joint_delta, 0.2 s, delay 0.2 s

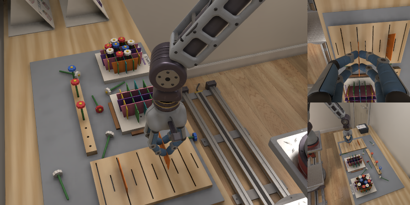R joints 22 20 126 0 34 -19, 667 -160 113, 0 0 -100, 100 -5 0, 0, tips 18 -6 146, 18 7 146, -18 7 146, -18 -6 146. Torso joints 438. Base. Camera 862 333 777, -23 -68 -70, -95 32 0

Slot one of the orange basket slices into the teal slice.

R621528411502564698500t500510495i500486492m500486493r500514493 B500500500
